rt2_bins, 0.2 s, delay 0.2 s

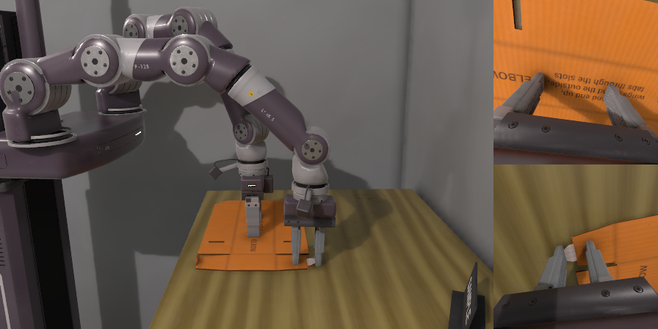R 585 -180 14, -4 -1 -100, -99 -12 4, 32. L 456 -16 15, 1 0 -100, -11 99 0, 93. Base. Camera 624 -1032 424, -17 95 -25, 99 17 -3

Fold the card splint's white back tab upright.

0 126 128 130 130 108 128 183 128 128 128 128 128 128 0 128 128 128
